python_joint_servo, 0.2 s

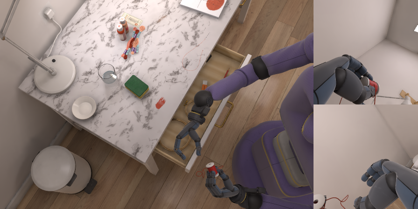R joints 30 18 -20 92 76 -42 40, 584 -81 936, 1 99 -16, 100 -2 -9, 37, tips 17 14 106, 26 67 107, 7 67 107. L joints 19 4 -30 86 0 28 96, 533 7 977, 24 -89 38, -84 -39 -38, 8, tips 20 -27 106, 26 -50 107, 7 -50 107. Torso joints 310. Camera 675 90 1976, -2 -34 -94, -97 25 -7
right.servo_j([0.531, 0.314, -0.348, 1.601, 1.318, -0.728, 0.698])
right.gripper.move(0.037)
right.move_thumb(0.017, 0.014, 0.106)
right.move_index(0.026, 0.067, 0.107)
right.move_middle(0.007, 0.067, 0.107)
left.servo_j([0.340, 0.063, -0.518, 1.507, 0.002, 0.483, 1.668])
left.gripper.move(0.008)
left.move_thumb(0.020, -0.027, 0.106)
left.move_index(0.026, -0.050, 0.107)
left.move_middle(0.007, -0.050, 0.107)
torso.move(0.310)

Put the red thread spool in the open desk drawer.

left.gripper.move(0.000)
left.move_thumb(0.019, -0.041, 0.101)
left.move_index(0.026, -0.040, 0.102)
left.move_middle(0.007, -0.044, 0.105)
